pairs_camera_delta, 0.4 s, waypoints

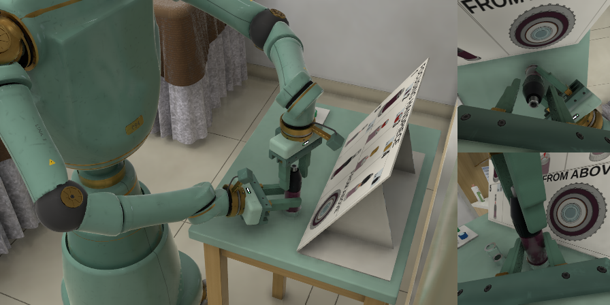R 136 94 1258, 94 -4 35, 31 60 -74, 34. L 138 53 1224, 2 77 63, -73 44 -52, 47. Base. Camera 922, -2 -77 -64

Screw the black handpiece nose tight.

R: position x=+0 y=+0 z=+1 rotation rx=-0.1 ry=-0.1 rz=+0.1 grip=-10 | L: position x=+0 y=+0 z=+0 rotation rx=-0.9 ry=-39.1 rz=-31.7
